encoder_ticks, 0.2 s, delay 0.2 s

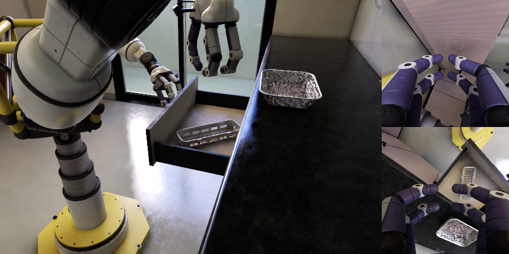R joints -21 129 57 114 -47 96 144, 492 -372 375, 0 0 -100, 0 100 0, 34, tips 29 -30 211, 29 29 211, -29 30 211, -29 -30 211. L joints 96 70 -113 131 -50 17 -58, 540 141 43, 19 -88 -43, 9 -42 90, 14, tips 29 20 235, 29 -20 234, -29 -19 234, -29 20 235. Torso joints 345. Camera 150 -1077 643, 31 80 -51, 93 -36 0
1812,3521,2697,3342,1514,3142,3681,34,29,-30,211,29,29,211,-29,30,211,-29,-30,211,3143,2847,761,3544,1483,2242,1383,14,29,20,235,29,-20,234,-29,-19,234,-29,20,235,345

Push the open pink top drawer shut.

1811,3521,2697,3342,1514,3142,3681,34,29,-30,211,29,30,211,-29,30,211,-29,-30,211,3143,2802,767,3514,1484,2231,1401,14,29,19,234,29,-20,234,-29,-19,234,-29,20,235,345
